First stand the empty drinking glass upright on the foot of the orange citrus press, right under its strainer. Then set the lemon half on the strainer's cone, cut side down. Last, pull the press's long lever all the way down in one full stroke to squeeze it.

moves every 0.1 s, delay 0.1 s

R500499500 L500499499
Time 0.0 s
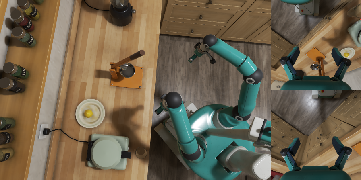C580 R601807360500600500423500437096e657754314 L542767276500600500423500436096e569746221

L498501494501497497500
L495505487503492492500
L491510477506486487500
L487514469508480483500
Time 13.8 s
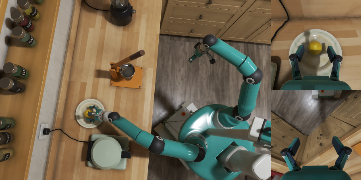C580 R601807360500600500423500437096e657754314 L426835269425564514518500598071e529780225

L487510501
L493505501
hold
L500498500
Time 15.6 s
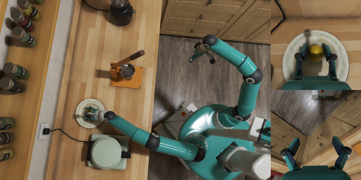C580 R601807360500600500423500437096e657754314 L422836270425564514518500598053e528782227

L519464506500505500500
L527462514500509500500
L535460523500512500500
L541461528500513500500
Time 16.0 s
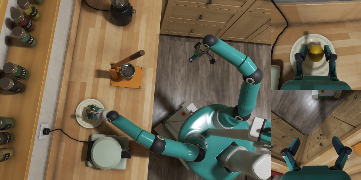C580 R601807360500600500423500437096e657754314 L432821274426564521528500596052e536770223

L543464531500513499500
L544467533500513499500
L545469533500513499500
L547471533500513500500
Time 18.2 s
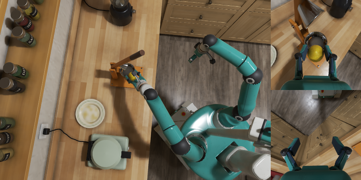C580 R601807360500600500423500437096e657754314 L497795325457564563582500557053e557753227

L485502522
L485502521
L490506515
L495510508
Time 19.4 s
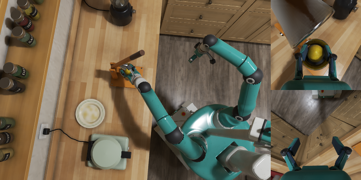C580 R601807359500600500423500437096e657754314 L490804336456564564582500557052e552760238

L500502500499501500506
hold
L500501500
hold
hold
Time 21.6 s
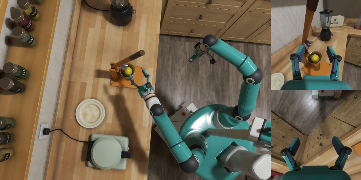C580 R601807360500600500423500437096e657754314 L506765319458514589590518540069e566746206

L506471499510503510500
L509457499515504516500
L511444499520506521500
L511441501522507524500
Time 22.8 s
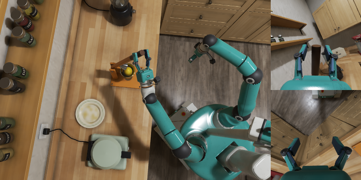C580 R601807360500600500423500437096e657754314 L509724336480453586579544542045e558752223

L499497503500500500464
hold
hold
hold
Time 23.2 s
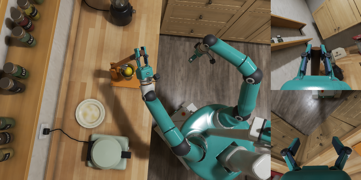C580 R601807360500600500423500437096e657754314 L508724336480454586580544542026e558752225

hold
hold
L507503498501500503500
L516508497501500506500
L526516496501500511500
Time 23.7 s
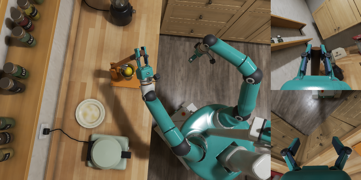C580 R601807360500600500423500437096e657754314 L511725336481453586578546542026e559751224

L534523495502500514500
L539531495502500517500
L539536495502500519500
L537540495501500519500
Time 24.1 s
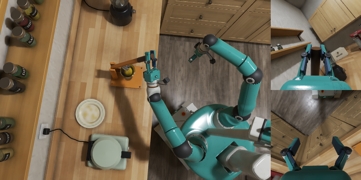C580 R601807360500600500423500437096e657754314 L525736334492447585566561544026e560750222

L535543495501500519500
L531546496501501519500
L528548496501501519500
L523548497501501519500
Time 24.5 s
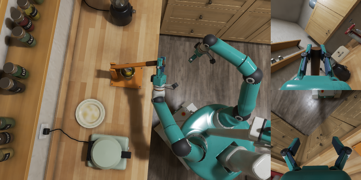C580 R601807360500600500423500437096e657754314 L541757333509444583543577547026e557753226

L519546497501501517500
L513540497500500515500
L509534498500500512500
L506525498500500509500
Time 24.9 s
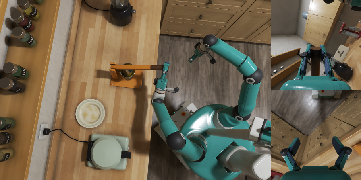C580 R601807360500600500423500437096e657754314 L548773332521446582527583548026e552758232

L503517498500500506500
L501511499499500504500
L501512499499500504500
L501512499499500504500
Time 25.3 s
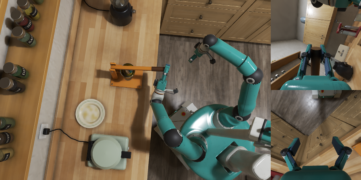C580 R601807360500600500423500437096e657754314 L549778332525447581521585549026e550760234

L501512499499500504500
L501511499
L501511499499500503500
L501511499
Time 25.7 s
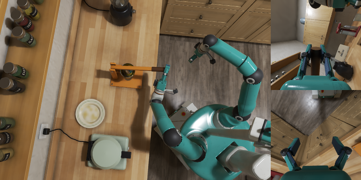C580 R601807359500600500423500437096e657754314 L549779332526447581519585549026e550761235

L501511499499500503500
hold
hold
L501511499
L501512499499500503500
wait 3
L501512499499500503500
L501513499
L501513499499500504500
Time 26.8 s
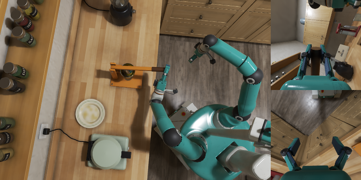C580 R601807359500600500423500437096e657754314 L549780332526447581519585549026e549761235

hold
hold
L501513499
hold
L501514499
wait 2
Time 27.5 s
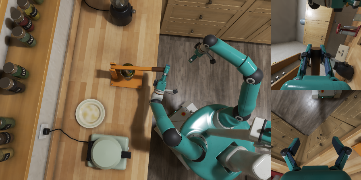C580 R601807359500600500423500437096e657754314 L549780332527447581518585549026e549761235

L501514499
hold
L501515499
hold
hold
L501515499499500504500
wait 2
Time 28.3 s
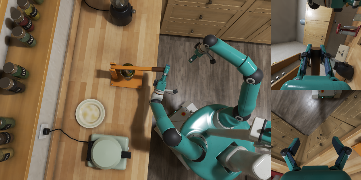C580 R601807359500600500423500437096e657754314 L549780332527447580518585550026e549762235

L501516499
hold
hold
hold
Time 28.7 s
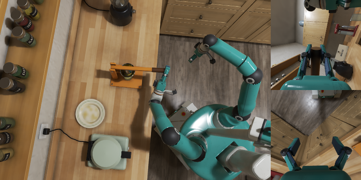C580 R601807360500600500423500437096e657754314 L550784332529449581515586549026e548763236

hold
L500509499500499503500
L501519499500499506500
L501523499501499508500
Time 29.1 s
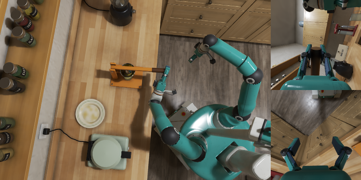C580 R601807360500600500423500437096e657754314 L551788332531450581511586549026e547765237

L500522499501499507500
L499516499500500505500
L499511500500500503500
hold
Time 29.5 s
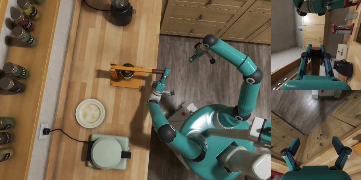C580 R601807359500600500423500437096e657754314 L551794332535451580504586550026e544768240

hold
hold
L498491500499500497500
L497476500498500491500
L494457500498500485500
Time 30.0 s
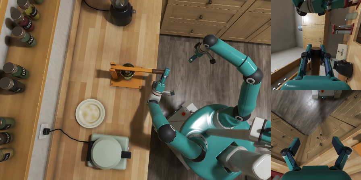C580 R601807360500600500423500437096e657754314 L551792332533451581507586550026e546766238

L490447500498500482500
L486443501498500480500
L482443501498500480500
L477445502498499480500
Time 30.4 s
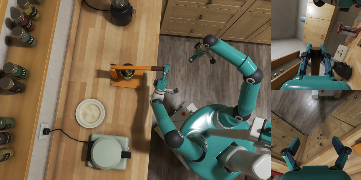C580 R601807359500600500423500437096e657754314 L547770332519446582531583547026e554756229

L474446502498499480500
L470449503498499480500
L466451503498500480500
L463454503498500480500
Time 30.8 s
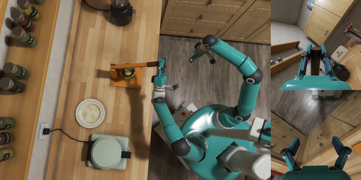C580 R601807359500600500423500437096e657754314 L536748333503446584554571544026e559751223

L460457504498499480500
L458461504498499480500
L458465504499499482500
L465474503499499485500
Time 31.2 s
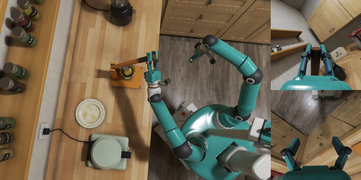C580 R601807359500600500423500437096e657754314 L519730335487450586573554542026e559751222

L474482502500499489500
L486490501
hold
hold
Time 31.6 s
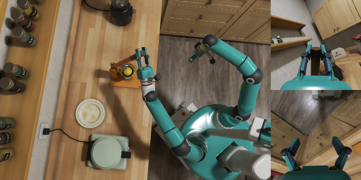C580 R601807360500600500423500437096e657754314 L509724336481453586579544542026e558752224

hold
L500498499500499500539
hold
hold
hold
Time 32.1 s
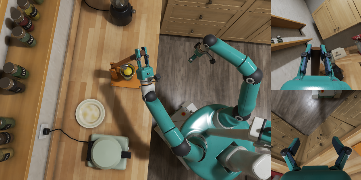C580 R601807360500600500423500437096e657754314 L509724336480453586579544542036e558752224

hold
hold
hold
hold
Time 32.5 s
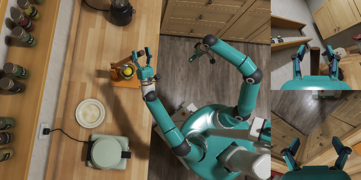C580 R601807360500600500423500437096e657754314 L509724336480453586579544542065e558752224

L502502494500500500503
L504508483
L507514471500500500509
L509518462
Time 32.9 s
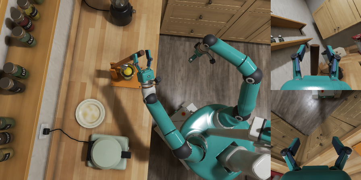C580 R601807360500600500423500437096e657754314 L511728329480453586579544542073e560750218

L509518463500500500504
L507514471
L505509482
hold
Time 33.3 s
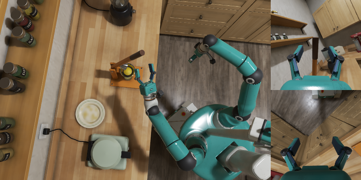C580 R601807360500600500423500437096e657754314 L514734317480453586579544543077e564747207

hold
hold
hold
hold
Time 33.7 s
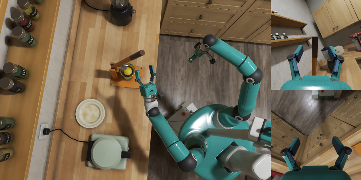C580 R601807360500600500423500437096e657754314 L514734317480453586579544542077e564747207

hold
hold
hold
hold
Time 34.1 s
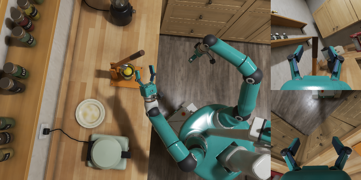C580 R601807360500600500423500437096e657754314 L514734317480453586579544542077e564747207

hold
hold
hold
hold
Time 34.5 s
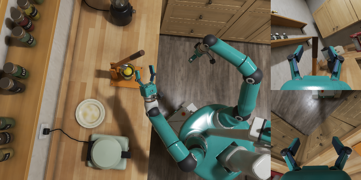C580 R601807360500600500423500437096e657754314 L514734317480453586579544542077e564747207

done
